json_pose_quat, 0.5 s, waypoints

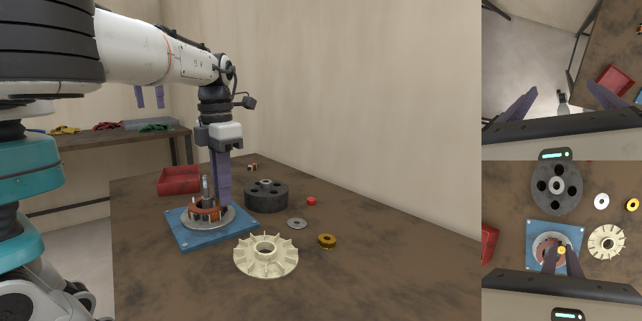R 314 -456 63, 0 0 -100, -39 -92 0, 19. L 500 80 240, 0 0 -100, 0 -100 0, 128. Base. Camera -35 -801 292, 74 61 -29, 63 -78 -5
{"right": {"position": [0.314, -0.456, 0.063], "rotation": [0.002, 0.980, -0.200, 0.001], "gripper": 0.019}, "left": {"position": [0.500, 0.080, 0.240], "rotation": [0.001, 1.000, 0.000, 0.000], "gripper": 0.128}, "base": [0.000, 0.000, 0.000]}

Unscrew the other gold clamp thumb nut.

{"right": {"position": [0.313, -0.457, 0.063], "rotation": [-0.001, 0.859, -0.513, -0.002], "gripper": 0.034}}
